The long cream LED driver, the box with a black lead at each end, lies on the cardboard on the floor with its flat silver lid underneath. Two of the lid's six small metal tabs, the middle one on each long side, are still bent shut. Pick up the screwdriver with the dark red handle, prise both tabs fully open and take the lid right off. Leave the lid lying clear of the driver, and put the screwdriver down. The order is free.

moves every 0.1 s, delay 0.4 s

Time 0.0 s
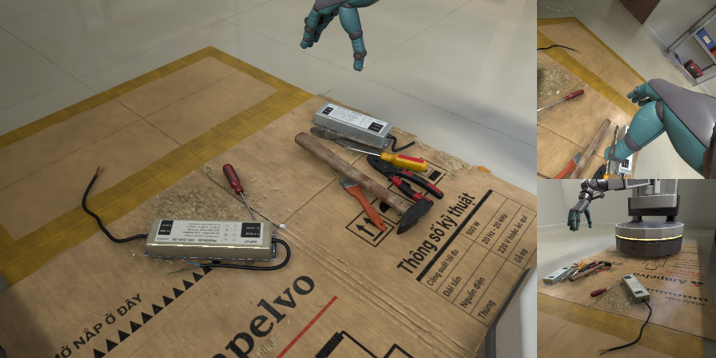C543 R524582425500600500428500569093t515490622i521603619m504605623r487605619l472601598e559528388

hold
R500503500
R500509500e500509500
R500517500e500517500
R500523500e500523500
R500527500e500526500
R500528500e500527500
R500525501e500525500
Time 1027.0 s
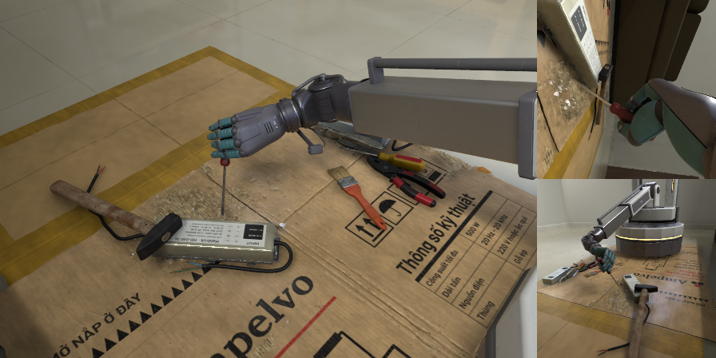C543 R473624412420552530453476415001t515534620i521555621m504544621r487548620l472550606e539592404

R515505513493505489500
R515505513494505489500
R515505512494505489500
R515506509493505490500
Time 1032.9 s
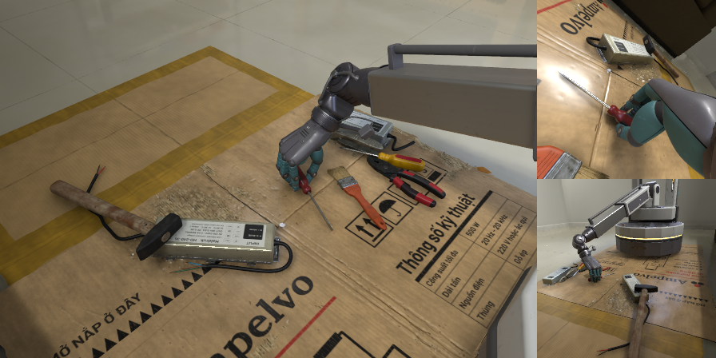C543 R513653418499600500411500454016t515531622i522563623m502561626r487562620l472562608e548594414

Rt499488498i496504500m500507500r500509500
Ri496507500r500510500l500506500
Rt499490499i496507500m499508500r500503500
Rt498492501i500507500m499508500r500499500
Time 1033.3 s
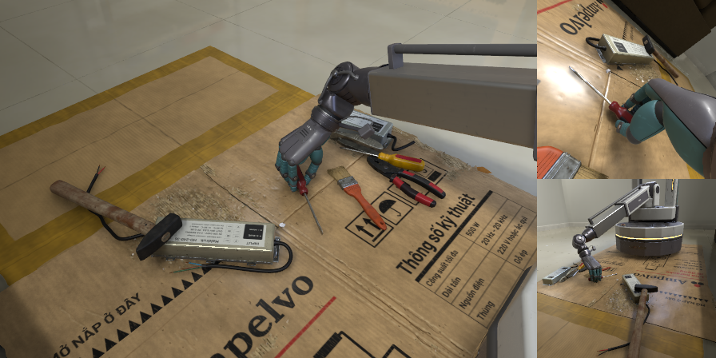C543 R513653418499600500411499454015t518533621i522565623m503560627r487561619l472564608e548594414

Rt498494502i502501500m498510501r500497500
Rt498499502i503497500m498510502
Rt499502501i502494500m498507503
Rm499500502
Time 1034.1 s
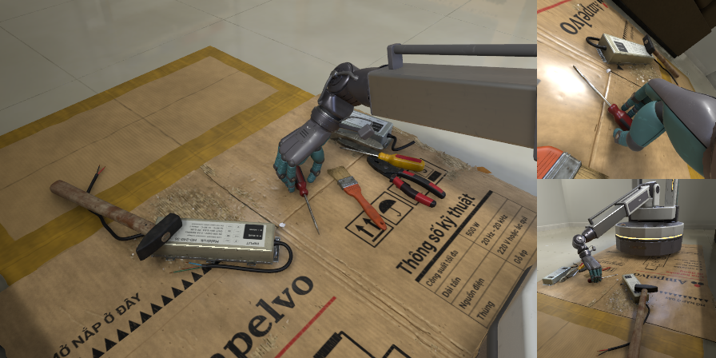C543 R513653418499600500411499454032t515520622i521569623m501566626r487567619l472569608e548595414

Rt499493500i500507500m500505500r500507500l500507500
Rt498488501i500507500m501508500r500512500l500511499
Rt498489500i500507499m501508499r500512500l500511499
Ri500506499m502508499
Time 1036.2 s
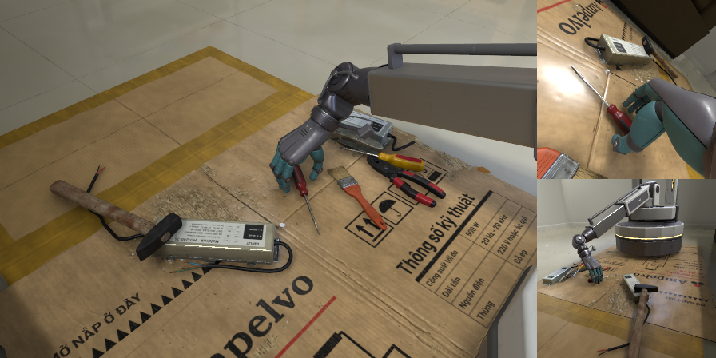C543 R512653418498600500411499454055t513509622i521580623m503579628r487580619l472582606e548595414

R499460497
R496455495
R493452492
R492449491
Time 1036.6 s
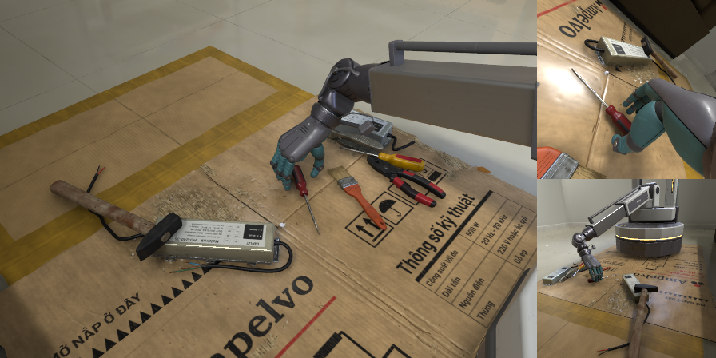C543 R513647418499600500411500454053t513509622i521580623m504573628r487580619l472582606e548588414

R492448490
R492448491
R491451491
R492458493
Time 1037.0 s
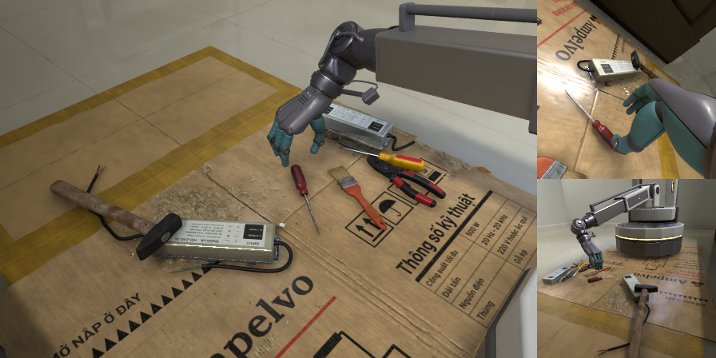C543 R510627415500600501411500454052t513509622i521580623m505573628r487580619l472582606e546570410

R494467494
R497478496
R498487497
hold
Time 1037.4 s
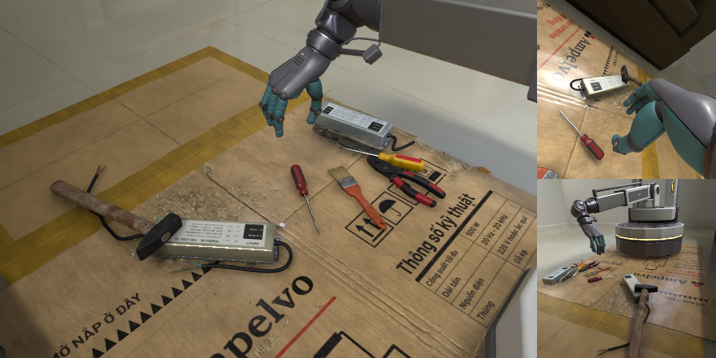C543 R507606411500600501411500454052t513509622i521580623m505573628r487580619l472582606e544553406

hold
R500500501
hold
hold
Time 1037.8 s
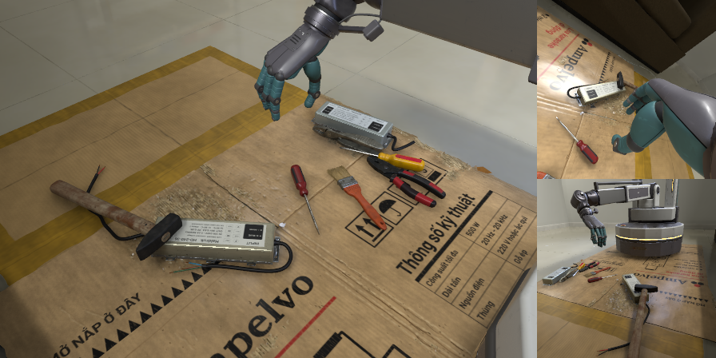C543 R506600410500600500411500454052t513509622i521580623m505573628r487580619l472582606e543547405

hold
R500500500
R500499500
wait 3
R499500500
R494499500500501502500
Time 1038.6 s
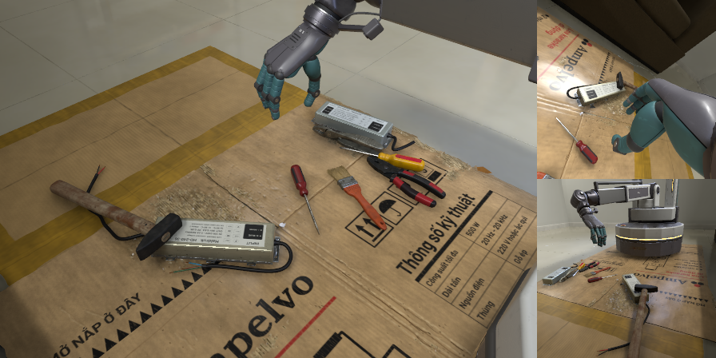C543 R506599410500600500411500454052t513509622i521580623m505573628r487580619l472582606e543547405

R484497499501502506500
R472494497502505511500
R461490496502507515500
R451485496502510519500
R445479497501514523500
R442473497500518526500
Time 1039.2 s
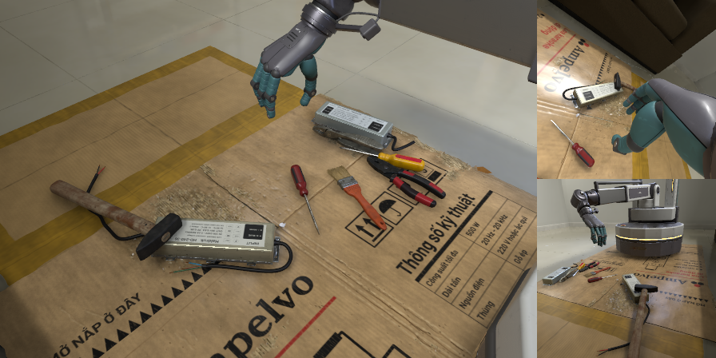C543 R501598410494600501410495456052t513509622i521580623m505573628r487580619l472582606e541547404

R442468499498522527500
R445466502496525528500
R453466505493529527500
R464469508489533526500
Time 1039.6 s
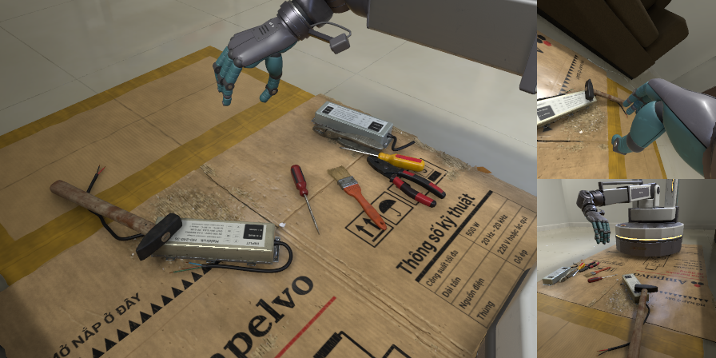C543 R480591409468594507409471471052t513509622i521580623m505573628r487580619l472582606e534549396

R475477510484535523500
R487490510480537519500
R496505507476537514500
R501518502472537509500
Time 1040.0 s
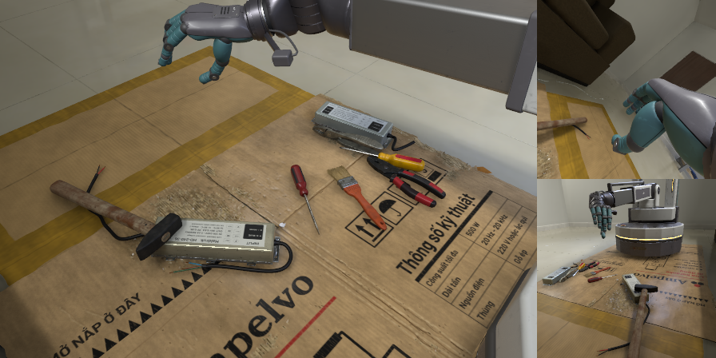C543 R457576411440578518422438507053t513509622i521580623m505573628r487580619l472582606e526551384

R500526499470535505500
R495528494470533502500
R491530487471530500500
R490530479472528498500
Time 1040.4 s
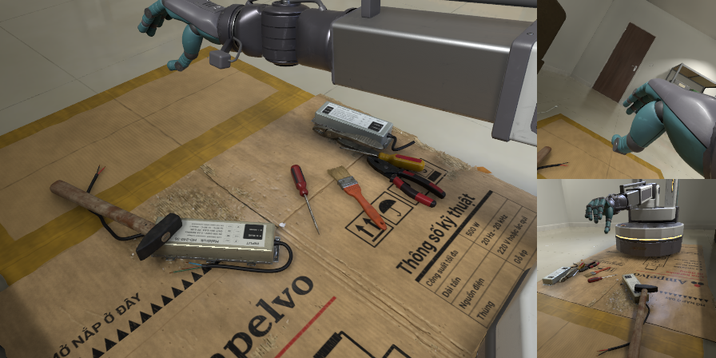C543 R453574415434570529456433559053t513509622i521580623m505573628r487580619l472582606e518555369

R491530471473525496500
R492528465475522495500
R494525462477519494500
R495521462479516493500
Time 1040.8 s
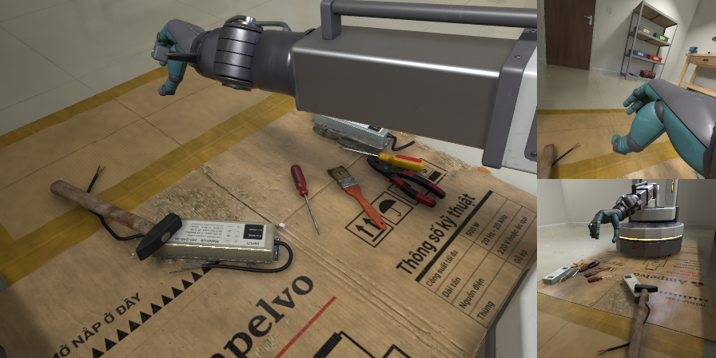C543 R451586411445579525493465594053t513509622i521580623m505573628r487580619l472582606e502554359

R497517464482513493500
R498512469486510494500
R499509476490507495500
R499505484493504496500
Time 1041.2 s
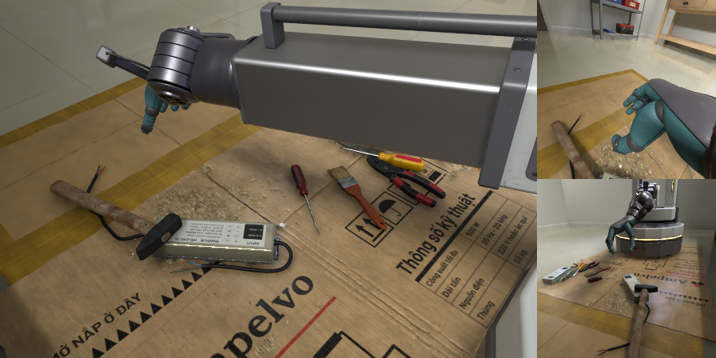C543 R448598396456589512522498598053t513509622i521580623m505573628r487580619l472582606e488552351

R500503492
hold
R500500500499500500500
hold
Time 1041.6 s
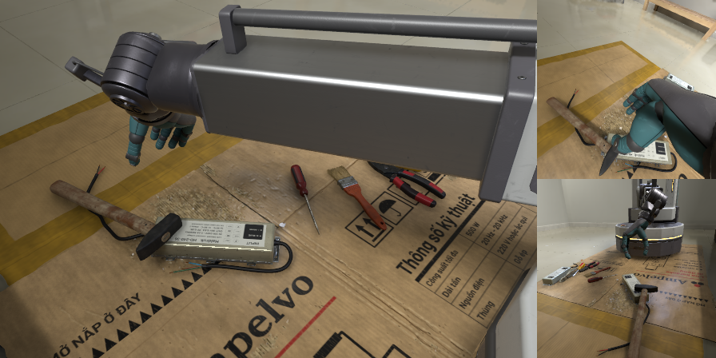C543 R448603384463593501535513593053t513509622i521580623m505573628r487580619l472582606e482550346

hold
R500500500t500501500i500502500m500508498r500512500l501510497
Rr501511500
Rm499507498r499517498l500507498
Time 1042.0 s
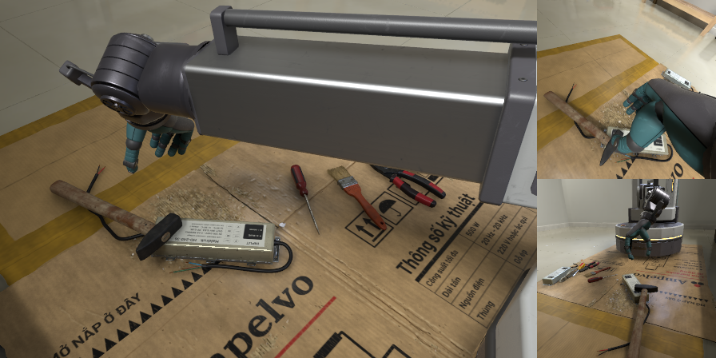C543 R448603383464593499536515592053t513509622i521580623m505573628r487580619l472582606e482550346

Rm499507497r498517497l497505498
Rm499504497r498517496l497505498
Rm500501497r498516495
Rr498516493l498505498
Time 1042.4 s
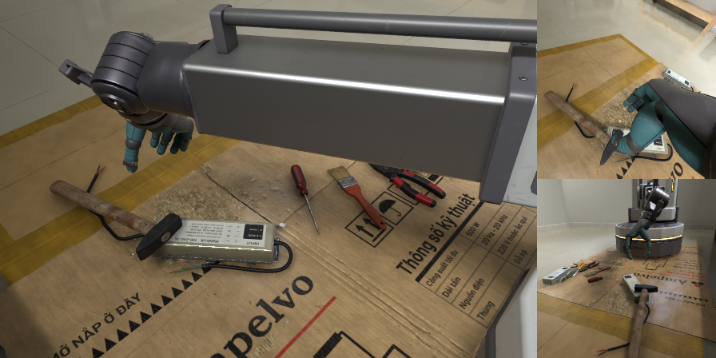C543 R448603383464593499536515592056t513510622i521582623m505581626r488592619l473590604e481550346

Rr498515492l498505497
Rr499515491l499505497
Rr499514490l499505497
Rr499513489l499505497
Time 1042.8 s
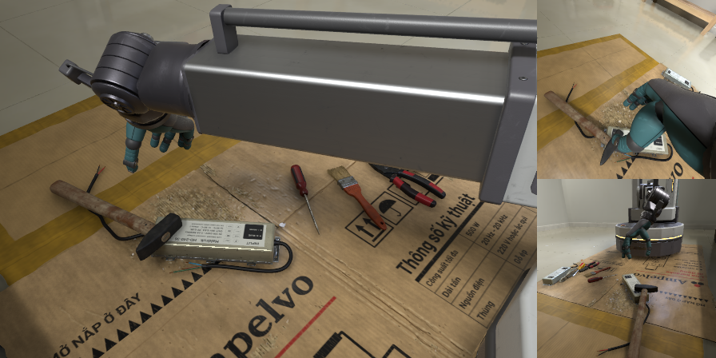C543 R448603383464593499536515592058t513510622i521582623m504583623r485614613l470596602e482550346

Rr499510491l498505497
R500501500r499507494l498505497
R498507500l498505497
R496515500r500503497l499505496
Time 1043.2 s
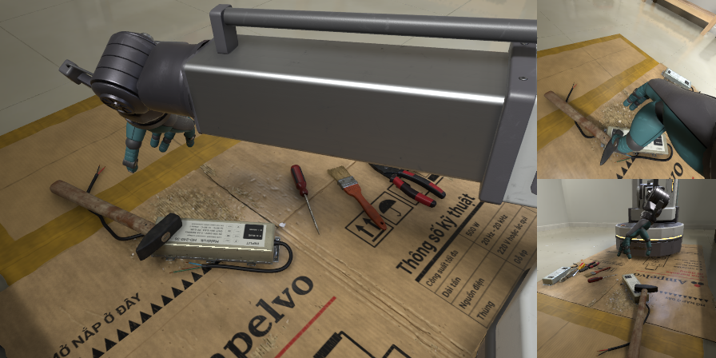C543 R448603383464593499536515592057t513510622i521582623m504583622r483632601l468602598e482550346

R494523500r500503497l499504496
R493527500l499504496
R493530500l499504496
R492531500l499504496
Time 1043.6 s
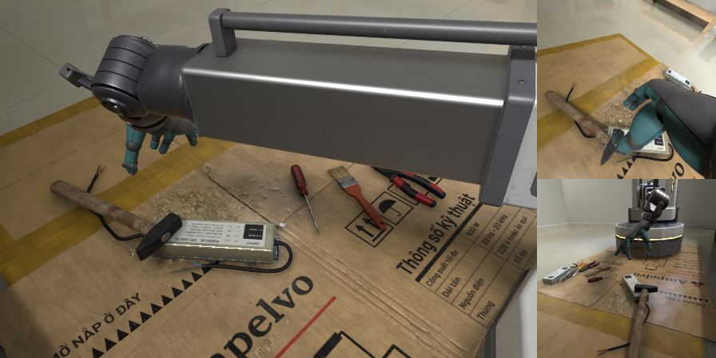C543 R447606383464593499536515592057t513510622i521582623m504583622r482639595l466608594e481553346

R492530500l499504496
R492530500l498504496
R493529500l498504496
R493527500l498504496
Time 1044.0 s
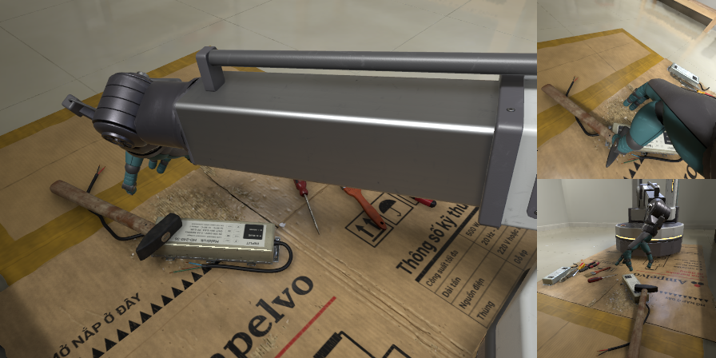C543 R444618383464593499536515592057t513510622i521582623m504583622r482642593l465613589e477563347

R495520500l499503495
R497514500l499503496
hold
R499502500
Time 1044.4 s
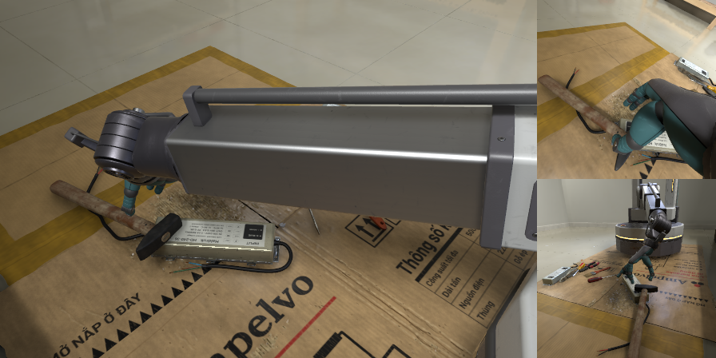C543 R441630383464593499536515592057t513510622i521582623m504583622r482642593l462618584e474574347

hold
hold
hold
hold
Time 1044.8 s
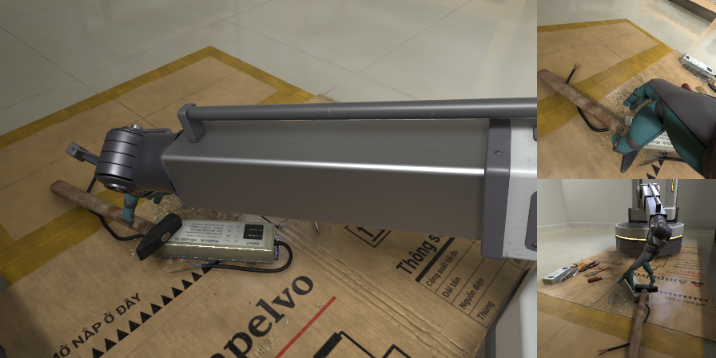C543 R440634383464593499536515592057t513511622i521582623m504583622r482642593l461621581e473577347

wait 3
R499504500
R497508499
R495511499
R495511499
R495511499
R496510499
R496510499
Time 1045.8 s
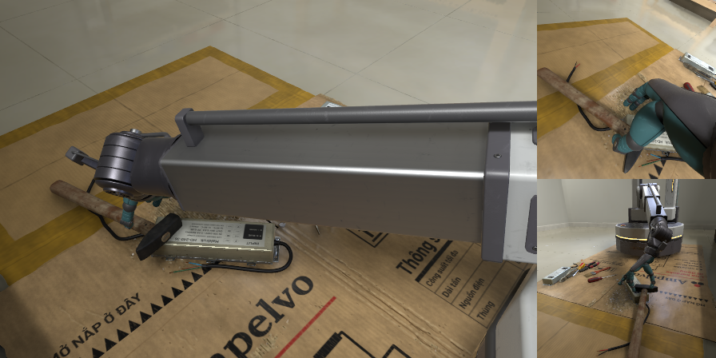C543 R438637382464593499536515592057t513511622i521582623m504583622r482642593l461621581e472580347

R496510499
R495511499
R496510499
R497506500
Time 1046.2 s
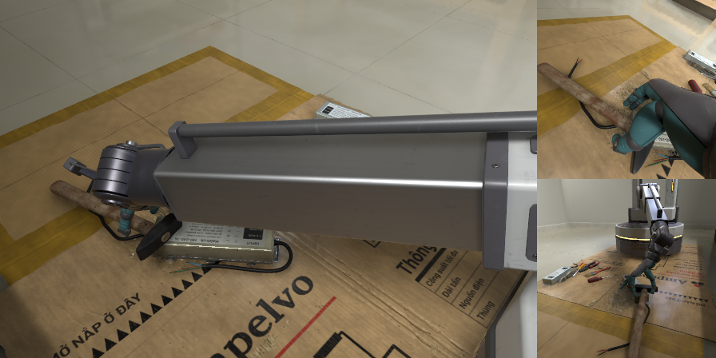C543 R437641382464593499536515592057t513511622i521582623m504583622r482642593l461621581e470584347

hold
hold
hold
hold
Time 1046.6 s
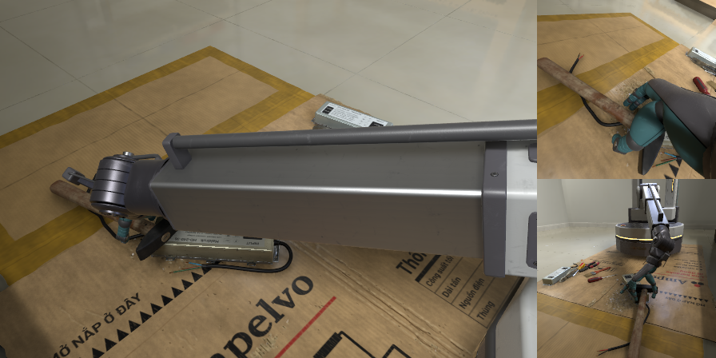C543 R435645382464593499536515592057t513511622i521582623m504583622r482642593l461621581e468587346

hold
R500499500
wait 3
Rt502512500i500492501m500490501
Rt504529498i502493501m499493502
Rt505534496i502493501m499493502
Rt504526496i501491500m499492501
Rt503519494i500490499m500490500
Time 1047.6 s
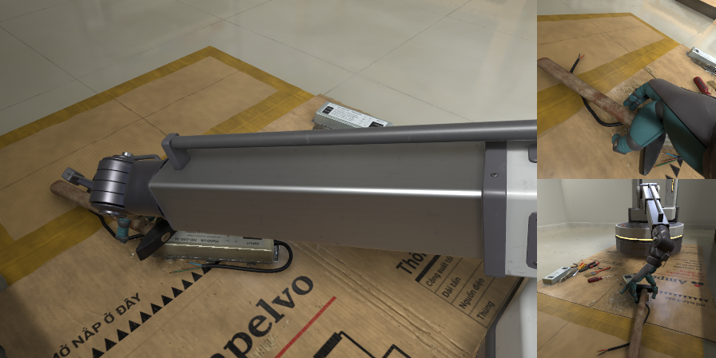C543 R435645382464593499536515592054t513512622i521581623m504581623r482642593l461621581e468587347

Rt503519493i499486499m500489499
Rt503520493i499486499m501489498
Rm501488497
Rm501488497
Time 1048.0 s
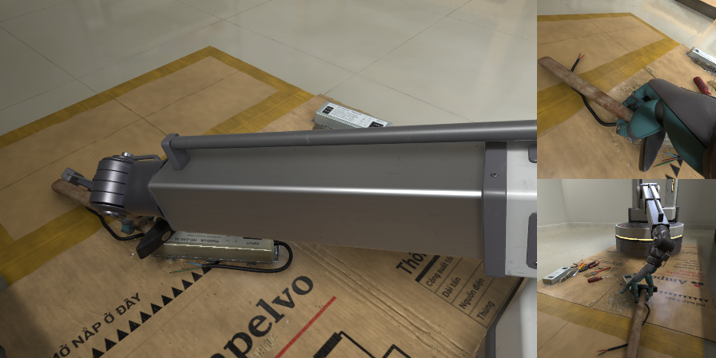C543 R435645382464593499536515592022t517537621i523577624m503570625r482642593l461621581e468587346

Rm501489497
hold
hold
hold
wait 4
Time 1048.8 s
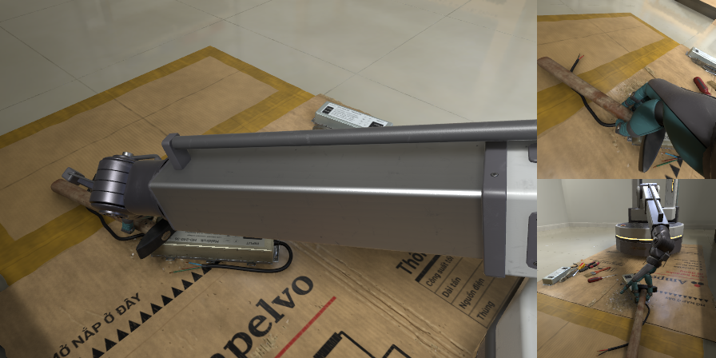C543 R435645382464593499536515592020t518536622i523575624m504567625r482642593l461621581e468587347

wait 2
R500495500
R500491500
R500488500
R500488500
R501486500
R501487500
R501491500
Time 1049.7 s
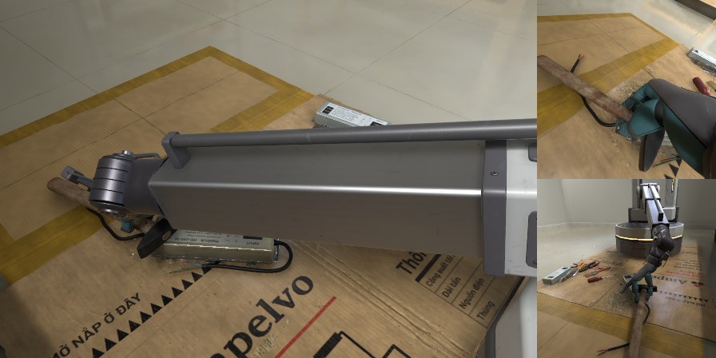C543 R435643382464593499536515592020t517536622i523574624m504568626r482642593l461621581e468585346

R500495500
hold
hold
hold
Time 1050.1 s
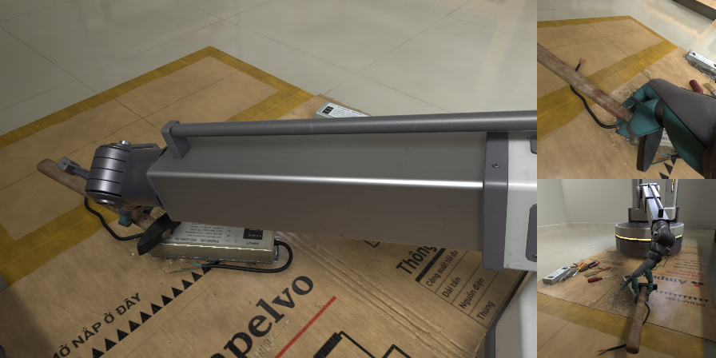C543 R435639382464593499536515592020t518536622i523574624m504568626r482642593l461621581e468582346

hold
hold
hold
hold
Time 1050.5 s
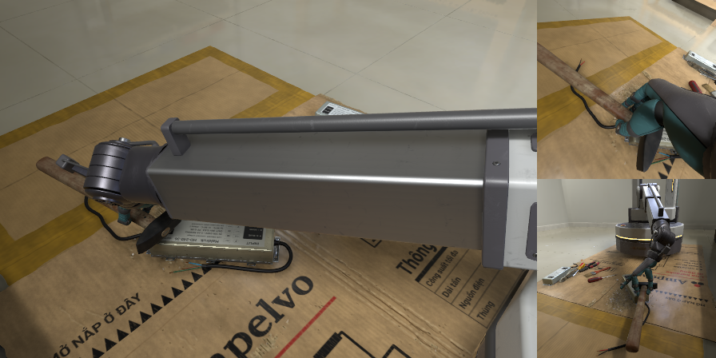C543 R435639382464593499536515592020t517536622i523574624m504568626r482642593l461621581e468582346

R506493501
R512487501
R516483501
R518482501
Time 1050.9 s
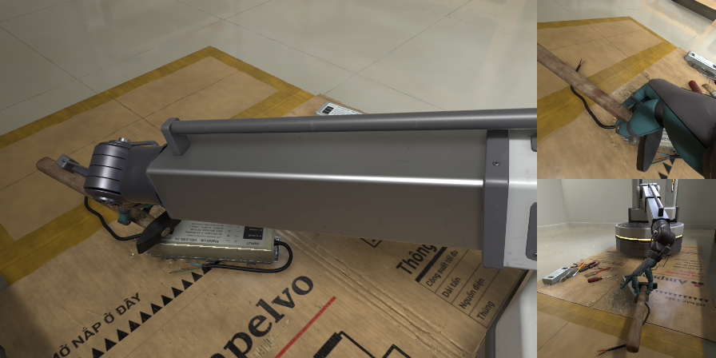C543 R435639382464593499536515592020t517536622i523574624m504568626r482642593l461621581e468582346

R522483502
R526484505500501499500
R531487508
R535492511500502499500
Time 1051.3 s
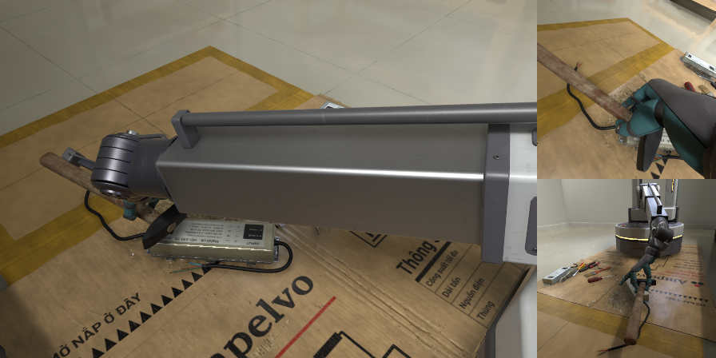C543 R440634382464593499536515592020t518536623i523574624m504568626r482642593l461621581e474577346

R539496514
R540498516500503499500
R540498516500503499500
R540499515500503499500
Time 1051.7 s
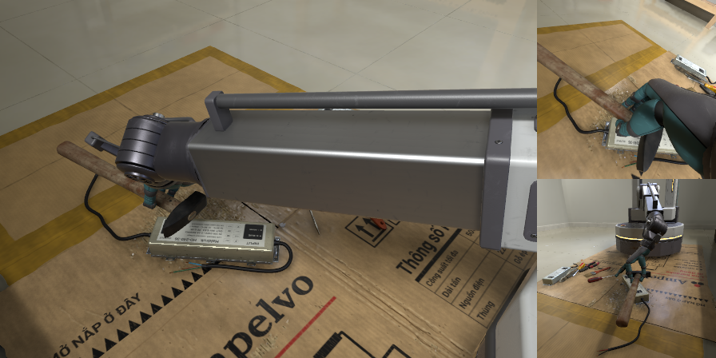C543 R451629384465594499537515592020t518536623i523574624m504568626r482642593l461621581e485572348

R540499515500503499500
R540499515
R540498516500502499500
R540498515500503499500
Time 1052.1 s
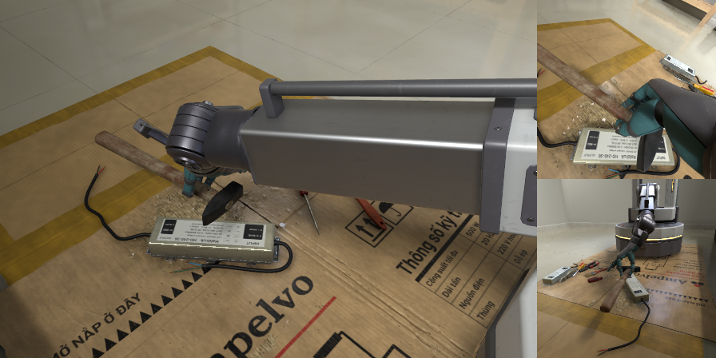C543 R468629390465594501541514590020t518536623i523574624m504568626r482642593l461621581e500572352

R539499515500503499500
R539499514500503499500
R538500512500503499500
R538501510500503499500
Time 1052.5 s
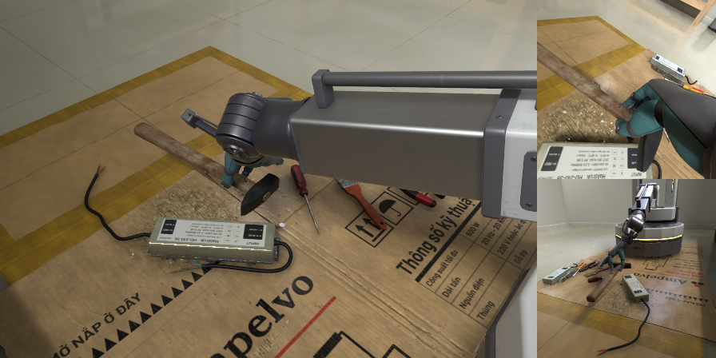C543 R484629397466594502544514589020t518536623i523574624m504568626r482642593l461621581e514572357

R538503508500503499500
R537503506
R536503504499502499500
R536504504499503499500
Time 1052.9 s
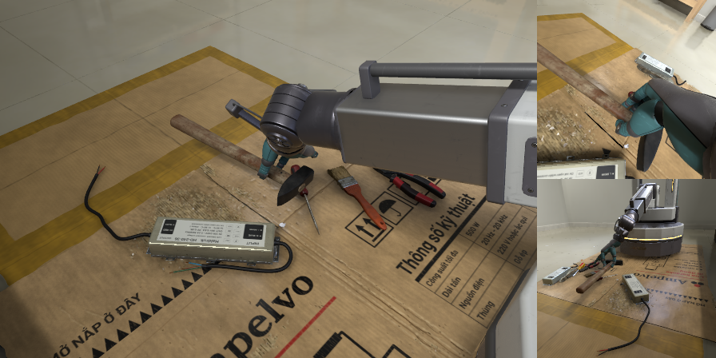C543 R500630402466594503547514587020t518536623i523574624m504568626r482642593l461621581e527572360

R535505502500503499500
R534505500500503498500
R533505499
R532506499500502499500
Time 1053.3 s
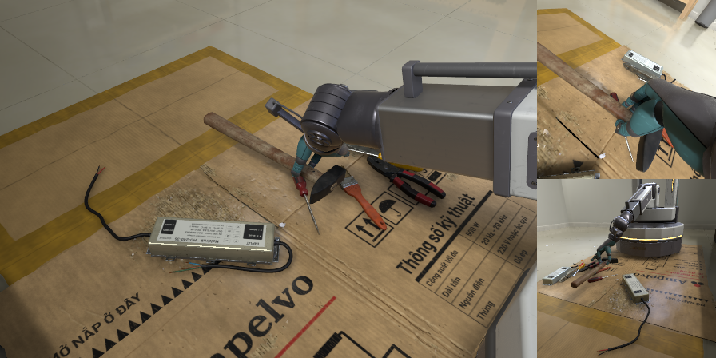C543 R516632404467594503550515585020t518536623i523574624m504568626r482642593l461621581e540573361

R532506499500503499500
R532506499500503499500
R532506499500503499500
R532506498
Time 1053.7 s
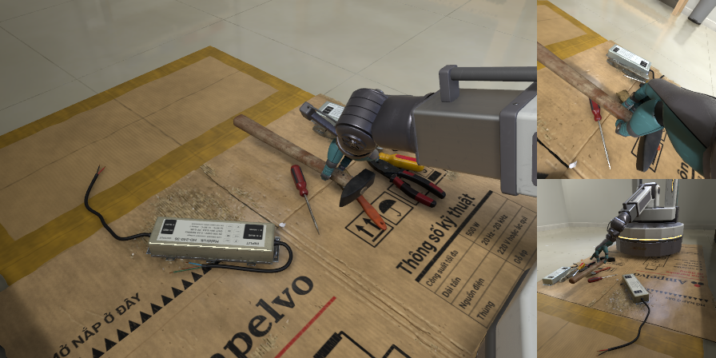C543 R530634404468595504553514584020t518536623i523574624m504568626r482642593l461621581e551575360

R532505499500502499500
R531506498499503498500
R527505499
R523504499500502499500
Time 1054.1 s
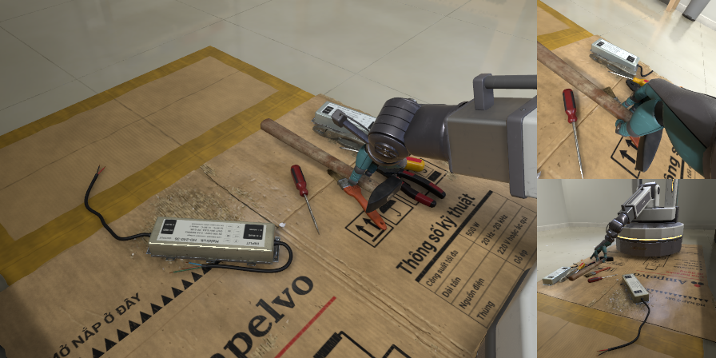C543 R543638404468595506557514581020t518536623i523574624m504568626r482642593l461621581e562577358

R518502499
R513501499
R507500500
R502499500500501499500
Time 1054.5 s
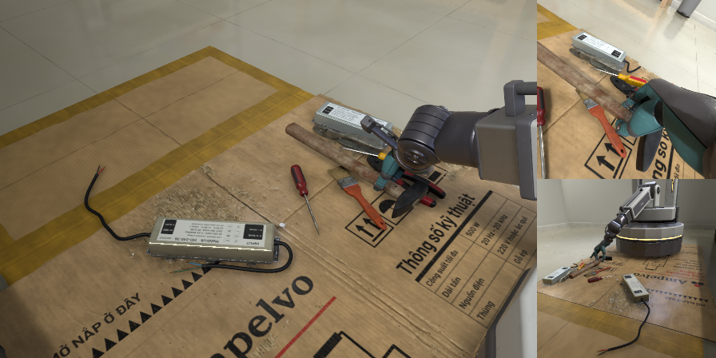C543 R555640403470595506559514580020t518536623i523574624m504568626r482642593l461621581e570579357

hold
hold
hold
hold
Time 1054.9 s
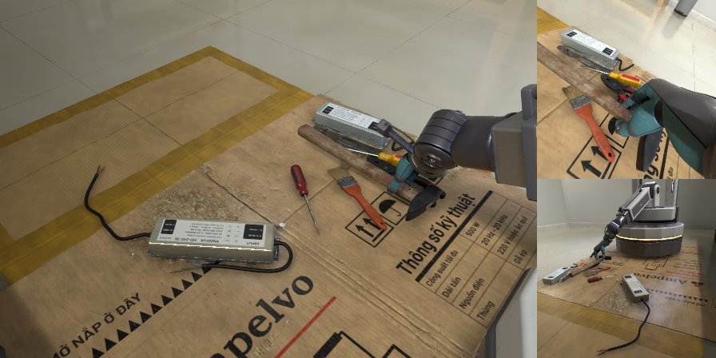C543 R560641403470595507560513579020t518536623i523574624m504568626r482642593l461621581e573579357

hold
hold
hold
R500502500
